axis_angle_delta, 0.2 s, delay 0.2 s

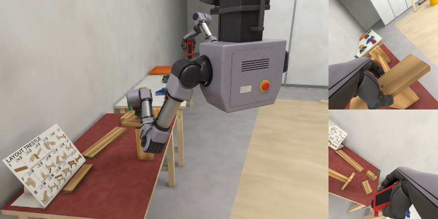R 718 -115 633, 14 -5 -99, 68 74 6, 32, tips -6 20 121, 22 63 123, 5 71 125, -14 78 122, -32 65 110. L 483 308 259, 1 1 -100, -87 50 -1, 49, tips 16 -14 125, 23 -78 125, 5 -78 125, -12 -43 55, -28 -40 51. Base. Camera -775 603 801, 89 -30 -34, -34 -94 -6

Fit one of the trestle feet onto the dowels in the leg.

right position: 0.0 0.0 0.1; rotation: -0.70 -0.72 0.02 0.1; gripper: 1.7; thumb: 1.8 4.6 -1.6; index: -0.2 -2.3 -1.1; middle: 0.1 -1.6 -0.6; ring: 0.4 -0.8 -0.1; little: 0.2 0.0 0.0
left position: 0.0 0.0 -0.7; gripper: 3.5; thumb: 0.5 -4.9 -1.9; index: -0.2 2.6 -0.6; middle: 0.0 2.5 -0.8; ring: 0.0 0.0 0.0; little: 0.0 0.0 0.0
base: 0.0 0.0 0.0
